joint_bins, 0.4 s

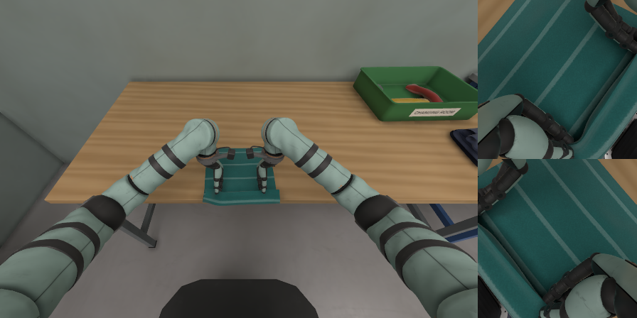R joints 52 24 -37 90 110 -139 101, 436 -77 28, -70 -1 -71, 70 15 -70, 0, tips 13 32 106, 18 45 106, 3 44 107. L joints 52 23 -37 90 109 -139 103, 433 68 27, -70 -1 -71, -70 13 70, 0, tips 12 -34 106, 19 -44 106, 3 -44 106. Torso joints 224. Base. Head 0 43. Camera 154 0 540, 62 0 -79, 0 -100 0

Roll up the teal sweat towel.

107 124 136 168 65 139 116 130 127 109 128 128 143 128 128 142 127 109 125 135 166 68 139 118 134 128 148 128 127 110 129 128 115 128 128 128 128 128 128 128
